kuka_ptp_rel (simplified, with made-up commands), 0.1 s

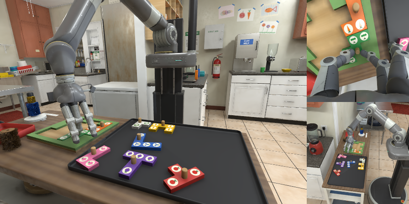R joints 30 55 3 92 -9 41 -98, 585 -259 50, 1 6 -100, 53 84 5, 15, tips 0 -21 176, 30 95 177, 0 17 178, -30 94 176. Torso joints 902. Base. Camera 1046 170 292, -94 -24 -25, -24 97 -3

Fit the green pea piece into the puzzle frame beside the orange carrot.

PTP_REL {A1 -0.48, A2 -1.41, A3 0.01, A4 0.71, A5 -0.19, A6 0.78, A7 0.31}
GRIP(32.6)
SET_thumb({thumb_x 0.0, thumb_y 1.0, thumb_z 0.0})
SET_index({index_x 0.0, index_y 7.0, index_z -5.0})
SET_ring({ring_x 0.0, ring_y 3.0, ring_z -2.0})
